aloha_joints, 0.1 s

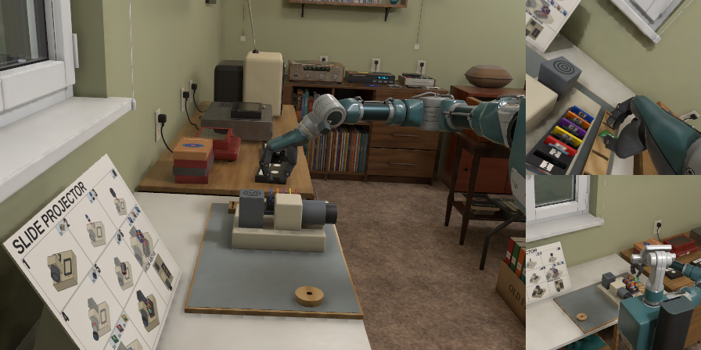R joints 69 68 -69 99 64 -51 27, 614 -301 129, 12 3 -99, 98 15 13, 17, tips 15 31 124, 24 63 125, 6 63 125, -10 41 64, -22 40 58. Torso joints 575. Camera 460 1011 555, 14 -94 -31, -99 -16 4
[1.204, 1.181, -1.204, 1.722, 1.122, -0.898, 0.466, 0.18, 0.015, 0.031, 0.124, 0.024, 0.063, 0.125, 0.006, 0.063, 0.125, -0.010, 0.041, 0.064, -0.022, 0.040, 0.058, 0.575]

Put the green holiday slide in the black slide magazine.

[1.200, 1.131, -1.236, 1.552, 1.178, -0.803, 0.335, 0.18, 0.015, 0.031, 0.124, 0.024, 0.063, 0.125, 0.006, 0.063, 0.125, -0.010, 0.041, 0.065, -0.022, 0.040, 0.058, 0.576]
